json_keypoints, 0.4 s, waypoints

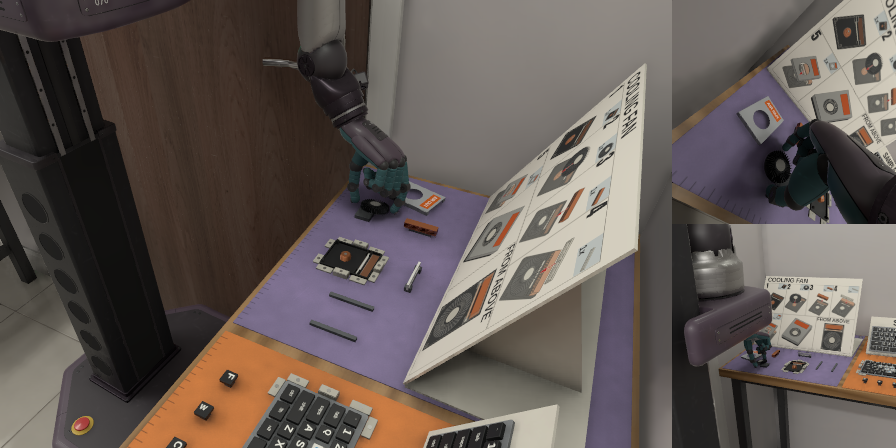R 462 161 18, 2 -23 -97, 100 6 1, 35, tips 15 12 124, 15 81 125, 6 44 74, -10 40 66, -21 39 59. Base. Camera 733 -473 498, -38 70 -61, 87 49 2
{"arm": {"points": [460.1, 188.2, 135.2, 434.7, 159.3, 18.2, 490.0, 162.6, 18.5], "thumb": [15.1, 11.8, 124.4], "index": [15.3, 81.0, 125.1], "middle": [6.4, 43.5, 73.9], "ring": [-10.0, 40.1, 66.1], "little": [-21.1, 38.7, 59.4]}, "base": [0.0, 0.0, 0.000]}

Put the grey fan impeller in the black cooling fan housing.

{"arm": {"points": [460.0, 188.0, 135.1, 439.3, 159.6, 18.1, 485.2, 162.2, 18.4], "thumb": [15.0, 17.8, 124.4], "index": [15.3, 74.2, 125.1], "middle": [6.4, 43.5, 74.0], "ring": [-10.1, 40.3, 65.8], "little": [-20.9, 38.7, 59.4]}, "base": [0.0, 0.1, 0.000]}
